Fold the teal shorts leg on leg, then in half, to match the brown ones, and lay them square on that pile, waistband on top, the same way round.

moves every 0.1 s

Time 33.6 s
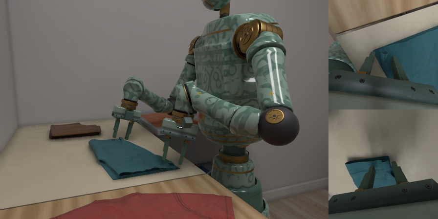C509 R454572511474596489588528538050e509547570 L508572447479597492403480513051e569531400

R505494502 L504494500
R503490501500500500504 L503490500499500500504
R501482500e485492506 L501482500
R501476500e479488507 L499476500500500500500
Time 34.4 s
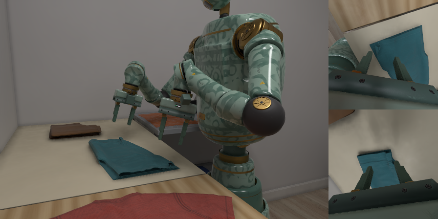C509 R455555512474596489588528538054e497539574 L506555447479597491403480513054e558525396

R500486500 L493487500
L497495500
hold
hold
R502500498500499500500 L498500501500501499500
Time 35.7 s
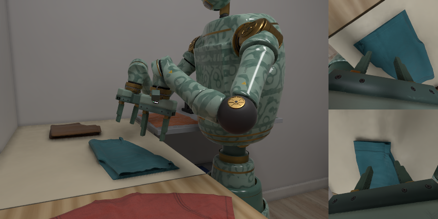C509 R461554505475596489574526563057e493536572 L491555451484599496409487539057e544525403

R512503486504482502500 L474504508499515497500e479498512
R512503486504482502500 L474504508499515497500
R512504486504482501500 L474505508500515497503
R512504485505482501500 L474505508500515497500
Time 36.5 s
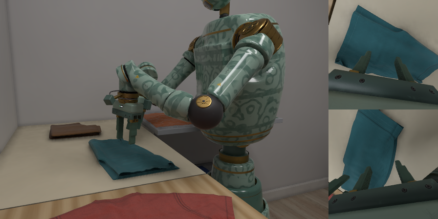C509 R471558493476597489531518593060e491534564 L468559458493600499434496575060e527526418

R512505486504482501500 L474507507500515497503e484503527
R512505486504482501500e503501488 L476508508499515497500
R512504485504482502500e506502486 L478507507499514498500
R512505485504482502500e508503486 L481506505499511499500
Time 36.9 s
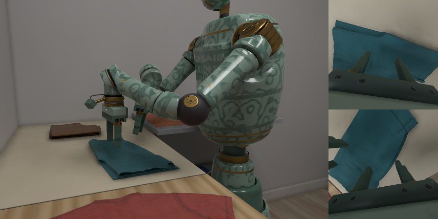C509 R475560487477597489506512599060e492534559 L458563461498600500451499587063e520526428

R513505486504482502503e508503486 L484504504500509499500
R512506486505483501500e507503487 L488504503500507499500
R511505487504484501500e506502487 L492502503500504500500
R510505488504485501500e505501489 L496501501499502500500
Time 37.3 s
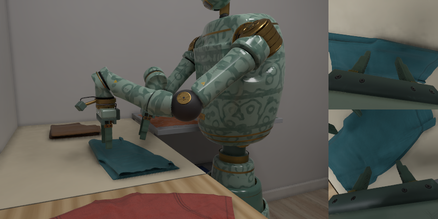C509 R480562481478597490481506598063e495535554 L452564462500600500460500592063e517524433

R510504489503487501500e506502491
R508503491502489501500e507502491
R507503493502491501500e507502493
R505502495502493501500
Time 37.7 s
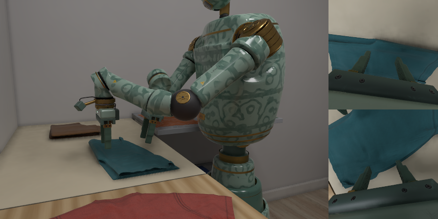C509 R484564477478597490465501593063e498536550 L452565462500600500461500592063e516524434

R504502496501495501500
hold
hold
hold
hold
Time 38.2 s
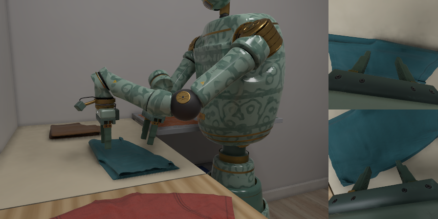C509 R485565476477597490460500592063e498536549 L452565462500600500461500592063e516524434

R499506500 L500507501
R498513500e513510500 L500514501
R498517501e518513500 L500518501
R498516501500500500500e517511500 L499516501
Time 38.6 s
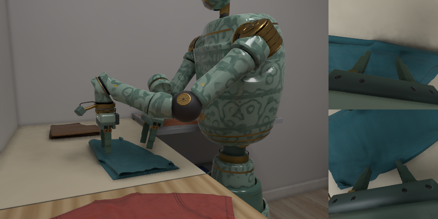C509 R484569476478597490461500592063e503539550 L452569462500600500461501592063e517526435

R499514501 L499515502
R499512501 L500512502
R499510501 L500510501
R499508500 L500508500500500501500
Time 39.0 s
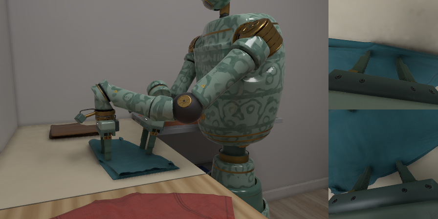C509 R483575476478597490460500592063e507542550 L451575463500600500461500592063e518527436

R499505500 L500506501
R499504500 L500504500
hold
L500502500
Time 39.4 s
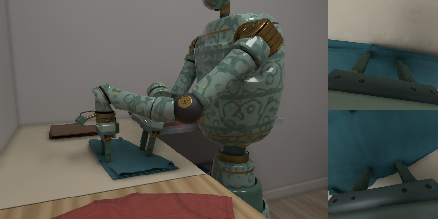C509 R483576476478597490460501592063e508542550 L451577463499600500461500592063e518527437

hold
hold
R500503501501500500494 L500502500500500500494
hold
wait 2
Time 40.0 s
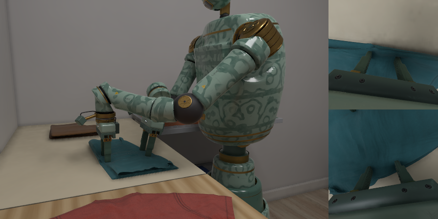C509 R483576476478597490460501592057e508542550 L451577463499600500461500592057e518527437

R499503501501500500494 L500502500500500499494
hold
hold
hold
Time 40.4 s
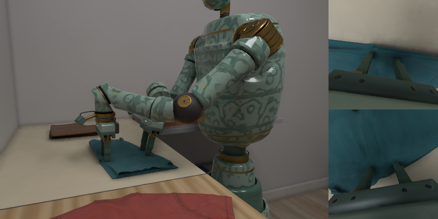C509 R483576476478597490460501592052e508542550 L451577463500600500461500592052e518527437

R500503500500500500494 L501502499500500500494
hold
hold
hold
R500503501501500501493 L500502500500500500494
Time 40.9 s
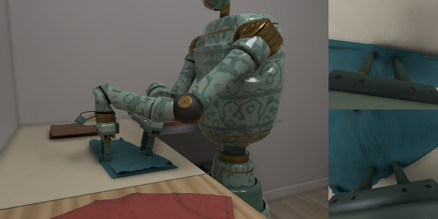C509 R483576476478597489460501592046e508543550 L451577463500600500461500592046e518527437

hold
hold
hold
R500503501501500500494 L501502499500500500493
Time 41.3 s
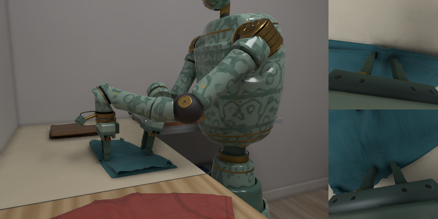C509 R483576476477597490460501592039e508543550 L451577463499600500461500592040e518527437

hold
hold
hold
R500503501501500499494 L500502500500500499494
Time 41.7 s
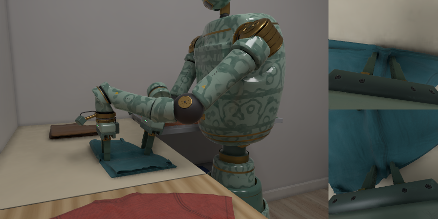C509 R483576476477597490460500592027e508542550 L451577463499600500461500592028e518527437

hold
hold
hold
R500503501500500500494 L501502499500500500494
